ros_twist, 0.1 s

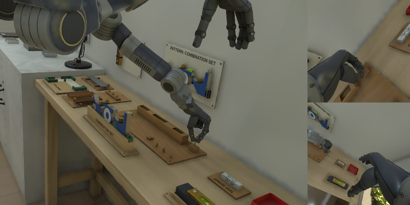R 411 -322 441, 0 0 -100, 100 0 0, 96, tips 15 -12 123, 21 106 124, 4 106 125, -13 107 122, -28 104 102. L 636 -98 52, 0 0 -100, -94 34 0, 3, tips 15 -36 124, 24 -52 125, 6 -54 125, -10 -40 63, -21 -40 56. Base. Camera -96 -798 534, 56 75 -34, 82 -56 12

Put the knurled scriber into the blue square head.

right_twist: {linear: {x: 0.000, y: 0.000, z: 0.000}, angular: {x: 0.00, y: 0.00, z: 0.00}}
right_gripper: {position: 0.096}
right_thumb: {thumb_x: 0.000, thumb_y: 0.000, thumb_z: 0.000}
right_index: {index_x: 0.000, index_y: 0.000, index_z: 0.000}
right_middle: {middle_x: 0.000, middle_y: 0.000, middle_z: 0.000}
right_ring: {ring_x: 0.000, ring_y: 0.000, ring_z: 0.000}
right_little: {little_x: 0.000, little_y: 0.000, little_z: 0.000}
left_twist: {linear: {x: 0.006, y: -0.003, z: 0.108}, angular: {x: 0.00, y: 0.00, z: 0.00}}
left_gripper: {position: 0.000}
left_thumb: {thumb_x: 0.000, thumb_y: 0.000, thumb_z: 0.000}
left_index: {index_x: 0.000, index_y: 0.000, index_z: 0.000}
left_middle: {middle_x: 0.000, middle_y: 0.000, middle_z: 0.000}
left_ring: {ring_x: 0.000, ring_y: 0.000, ring_z: 0.000}
left_little: {little_x: 0.000, little_y: 0.000, little_z: 0.000}
cmd_vel: {linear: {x: 0.000, y: 0.000}, angular: {z: 0.00}}
